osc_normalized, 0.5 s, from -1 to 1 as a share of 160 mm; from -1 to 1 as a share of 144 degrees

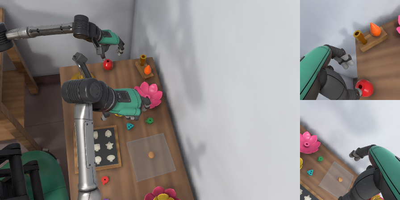R 534 -36 1098, 0 0 -100, 100 0 0, 96, tips 15 -12 123, 24 105 124, 6 106 125, -10 40 66, -21 39 60. L 607 316 901, 1 0 -100, -98 -19 -1, 52, tips 15 -14 125, 24 -80 126, 6 -80 125, -10 -40 65, -22 -39 59. Base. Camera 412 -317 1741, 28 40 -87, 92 -37 13

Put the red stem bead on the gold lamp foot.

[0.000, 0.000, 0.000, 0.000, 0.000, 0.000, -1.00, 0.000, 0.000, 0.000, 0.000, 0.000, 0.000, 0.000, 0.000, 0.000, 0.000, 0.000, 0.000, 0.000, 0.000, 0.000, -0.068, 0.031, -0.045, 0.000, 0.000, 0.000, -0.09, 0.000, 0.000, 0.000, 0.000, 0.000, 0.000, 0.000, 0.000, 0.000, 0.000, 0.000, 0.000, 0.000, 0.000, 0.000, 0.000, 0.000, 0.000]
